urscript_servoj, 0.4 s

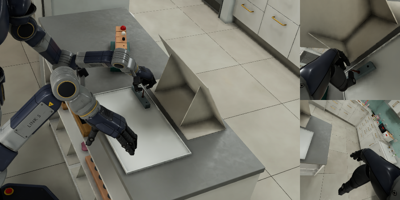R joints 71 90 -47 96 79 -98 20, 468 -364 361, 0 0 -100, 100 0 0, 96, tips 15 -12 123, 21 106 124, 4 106 125, -13 107 122, -28 104 102. L joints 36 39 -53 88 -1 -87 42, 576 275 66, 0 14 -99, -89 -45 -7, 7, tips 17 -31 107, 18 -63 108, 6 -43 74, -10 -40 67, -22 -39 60. Torso joints 613. Base. Camera 505 -1142 1151, 6 78 -63, 100 0 9
servoj([1.2417, 1.5678, -0.8261, 1.6836, 1.3869, -1.7140, 0.3524]) # right
rq_move(0) # right
set_thumb([0.015, -0.012, 0.123]) # right
set_index([0.021, 0.106, 0.124]) # right
set_middle([0.004, 0.106, 0.125]) # right
set_ring([-0.013, 0.107, 0.122]) # right
set_little([-0.028, 0.104, 0.102]) # right
servoj([0.6242, 0.6833, -0.9281, 1.5445, -0.0248, -1.5133, 0.7346]) # left
rq_move(236) # left
set_thumb([0.017, -0.031, 0.107]) # left
set_index([0.018, -0.063, 0.108]) # left
set_middle([0.006, -0.043, 0.074]) # left
set_ring([-0.010, -0.040, 0.067]) # left
set_little([-0.022, -0.039, 0.060]) # left
set_torso([0.613])
set_base([0.000, 0.000, 0.0000])

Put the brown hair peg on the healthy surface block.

servoj([0.6381, 0.6277, -0.9470, 1.5041, -0.0620, -1.4289, 0.7408]) # left
set_little([-0.021, -0.039, 0.060]) # left
